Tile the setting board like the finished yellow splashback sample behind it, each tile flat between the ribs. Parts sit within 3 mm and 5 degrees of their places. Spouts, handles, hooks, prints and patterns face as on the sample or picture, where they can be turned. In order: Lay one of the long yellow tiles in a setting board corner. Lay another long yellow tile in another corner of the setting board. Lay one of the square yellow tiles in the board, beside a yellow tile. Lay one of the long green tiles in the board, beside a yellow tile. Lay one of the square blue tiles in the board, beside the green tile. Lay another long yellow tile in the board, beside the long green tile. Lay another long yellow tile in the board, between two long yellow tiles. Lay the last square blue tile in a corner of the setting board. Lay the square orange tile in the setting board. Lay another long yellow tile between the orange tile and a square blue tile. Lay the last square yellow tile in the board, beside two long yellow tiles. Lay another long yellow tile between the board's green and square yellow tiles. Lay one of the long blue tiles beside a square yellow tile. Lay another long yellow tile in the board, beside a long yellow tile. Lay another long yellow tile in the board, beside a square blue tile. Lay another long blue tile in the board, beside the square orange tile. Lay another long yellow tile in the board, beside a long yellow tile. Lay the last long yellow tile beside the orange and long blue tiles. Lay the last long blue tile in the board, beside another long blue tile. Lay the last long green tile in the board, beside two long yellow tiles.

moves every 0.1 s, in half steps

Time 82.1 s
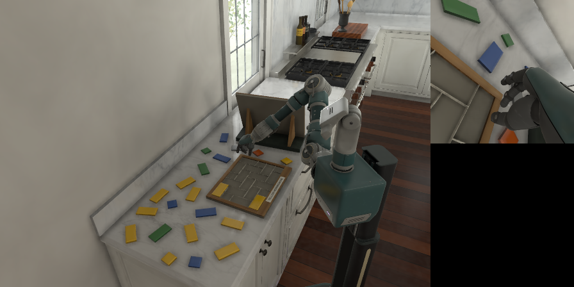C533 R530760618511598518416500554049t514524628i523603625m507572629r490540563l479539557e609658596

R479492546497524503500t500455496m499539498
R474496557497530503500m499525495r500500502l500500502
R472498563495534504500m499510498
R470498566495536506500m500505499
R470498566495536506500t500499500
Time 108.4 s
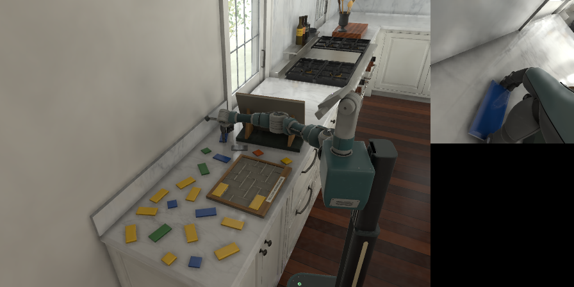C533 R501772683500600501517499599093t515491624i524599626m506599625r490540566l479539559e572715619

R503498497t500510502m500493500l501500497
R503486497r500500497
R503470495r500500497l501501498
R500450484499496498500r500500497l501500498
R494442474499490498500t500505501i500498500r500500497l500500498
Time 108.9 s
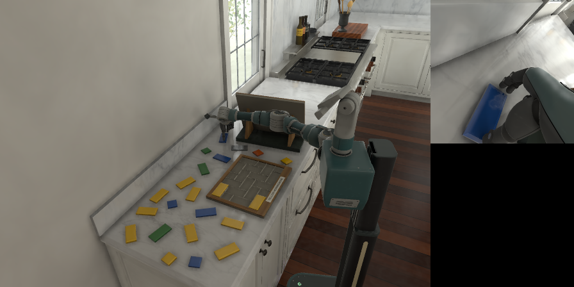C533 R501766682501600500516500599079t515500626i524595626m506592625r490540561l479540555e573713620

R486450457499482496500t500505500i500497499m500499500r500501497l500500498
R479466442499476493500t500495498i500502499m500498500r500500506l500499505
R476482438498474491500t500497498i500498499m500495500r500500507
R478494443499476493500t500499499i500496500m500495501
R482498455499482496500t500504500m500495500
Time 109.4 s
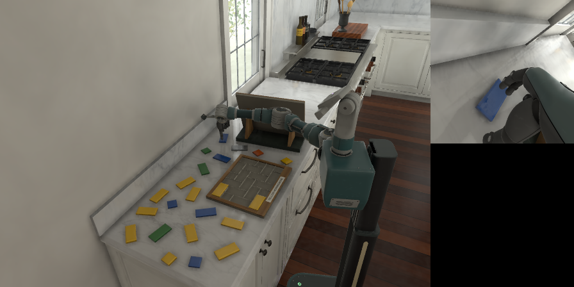C533 R495759669506600500496500600075t515500624i524591625m506588625r490540566l479539559e575710622

R489498468499486496500t500505500i500495500m500495500
R495498481t500504500i500496500m500495500
Rt500504500i500496500m500495500
Rt500504500i500495500m500495500
Rt500504500m500495500
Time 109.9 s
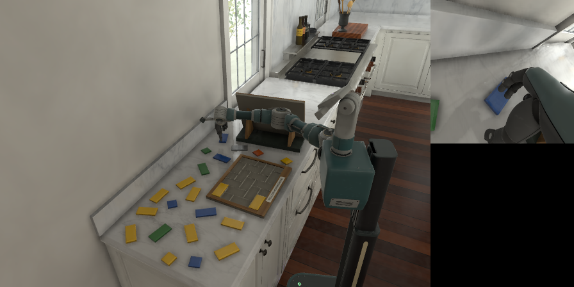C533 R493759665508600500490501599061t515506625i524584626m506580625r490540566l479539560e575710622

Rt500504500i500495500m500495500
Rt500504500i500495500m501495500
R502498499t500505500i500495500m501495500
Rt500505500i500495500m500495500
Rt500505500i500495500m500495500
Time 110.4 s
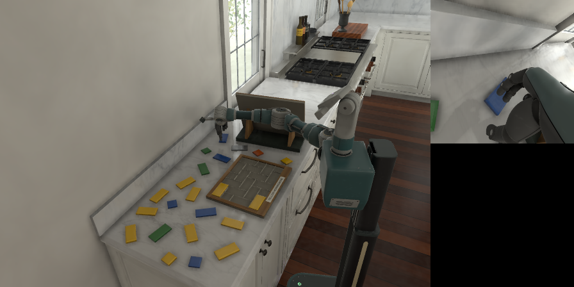C533 R493759666508600500490501599046t515513625i524577626m507572625r490540566l479539560e574710622

Rt500505500i500495500m500495500
Rt500505500i500495500m500495500
Rt500505500i500495500m500495500
Rt500505500i500494500m500495500
Rt500505500i500494500m500495500
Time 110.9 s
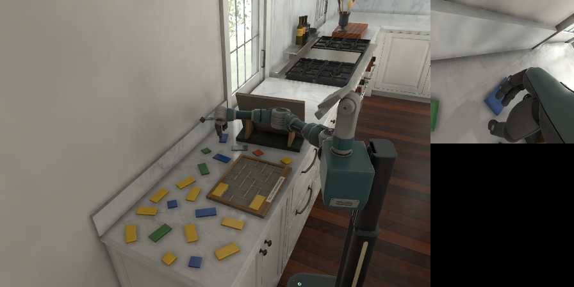C533 R493759665508600500490501599031t516520625i524568626m506564625r490540566l479539560e574710622

Rt499505500i500494500m500495500 B502507495
Rt499505500i500494500m500495500 B506520486
R501496494500500500500t500506500i500494500m500495500 B511536476
Rt500506500i500494500m500495500 B515548469
Rt500506500i500494500m500495500 B517555465
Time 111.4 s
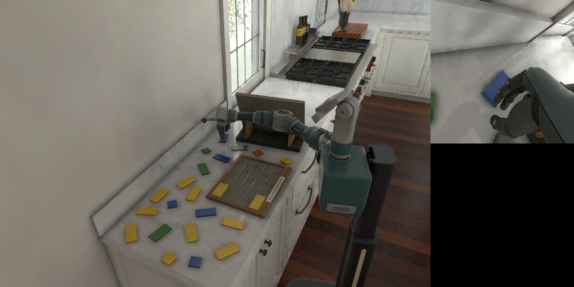C533 R497759661508600499496501600014t515528625i524559626m506556626r490540566l479539560e575710612

Rt500506500i500494500m500495500 B517555464
Rt500506500i500494500 B516549467
Rt500506500 B512539473
Rt500506500i500497499 B508525482
Rt500506500 B503511492
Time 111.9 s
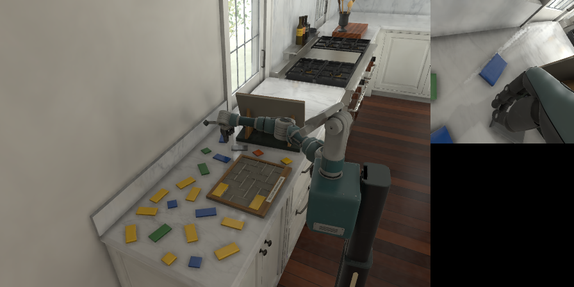C533 R502759652508600498507501600000t515538625i524551626m506551626r490540566l479539560e575710595

Rm500499500 B501508494
Rt500505498i499498499m500497499r500500499l500500499 B502520486
Rt501509496i499495498m499495497r500500497l501500497 B505537473
Rt500505498i499497499m499497498 B507551465
Rt500503499m500499499r500500497l501500497 B508558462
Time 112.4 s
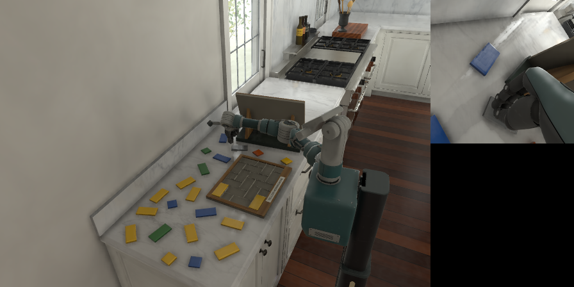C533 R509759647508600497514501599000t515541624i524550625m506549625r490540564l479539557e577710585

Ri499498500r500500497l500501498 B508558463
Rr500501498 B507550466
Rl500501499 B506537474
Rr500501499 B504521484
hold
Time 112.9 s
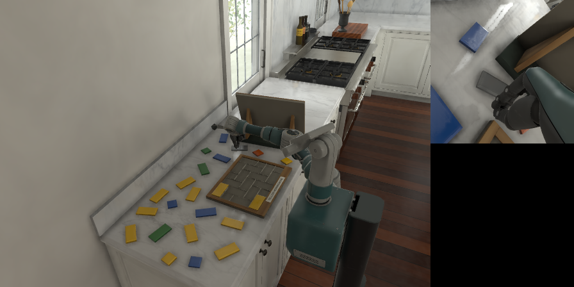C533 R516759635508600497525501597000t515541624i523550626m507550625r490541561l479540555e577710566

hold
hold
hold
hold
hold
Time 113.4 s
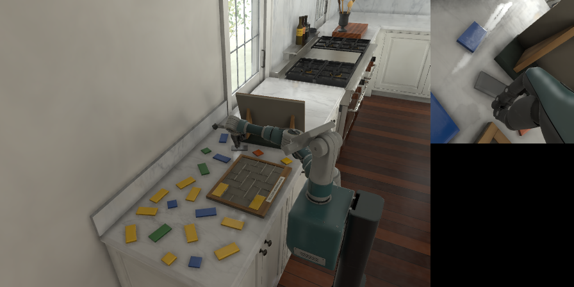C533 R517759636508600497525501597000t515541624i523550625m507550625r490541561l479540555e578710567

hold
hold
hold
hold
R505498484500494500500
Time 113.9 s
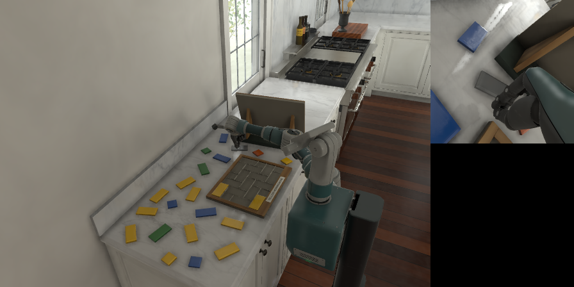C533 R517759636508600497525501597000t515541624i523550625m507550625r490541561l479540555e578710567

R510498471501486498500
R519496458501480498500
R523496446499474497500
R525496436500468496500
R526498429500464496500
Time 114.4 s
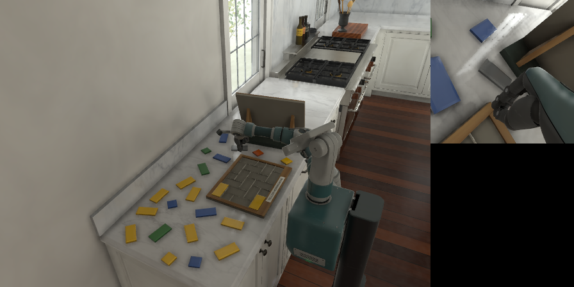C533 R521759625511599499504501600000t515541624i523550625m507550625r490541561l479540555e593710568

R527498428500464496500
R527498428500464496500
R527500428500462496500
R527500428500462496500
R528498426502464497500
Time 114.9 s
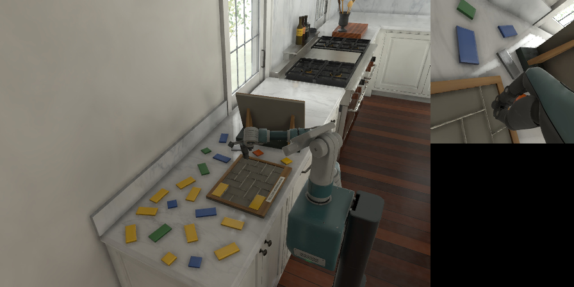C533 R529759606514599504470500596000t515541624i523550625m507550625r490541561l479540555e612707566

R530498427502464497500
R529498429502464497500
R527500428500462496500
R527500428500462496500
R527500428502464497500
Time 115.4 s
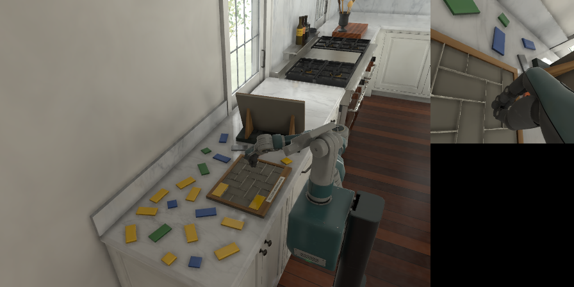C533 R536759587515598511440500580000t515541624i523550625m507550625r490541561l479540555e627703561

R528500426504464498500
R529500429504464498500
R528500435501466498500
R524504442501470498500
R516510454501478498500
